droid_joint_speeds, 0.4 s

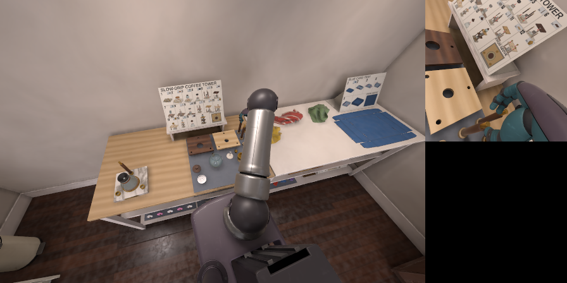R joints 31 64 -18 63 -115 -58 74, 610 -313 203, 0 0 -100, 86 51 0, 30, tips 15 24 125, 24 69 125, 6 70 126, -10 40 66, -22 39 59. Torso joints 822. Base. Camera 13 128 919, 57 -19 -80, -32 -95 0

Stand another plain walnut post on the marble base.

[0.00, 0.02, -0.01, -0.02, 0.01, 0.00, 0.02, 0.69, 0.000, 0.000, 0.000, 0.000, 0.000, 0.000, 0.000, 0.000, 0.000, 0.000, 0.000, 0.000, 0.000, 0.000, 0.000, 0.000, 0.000, 0.000, 0.000]
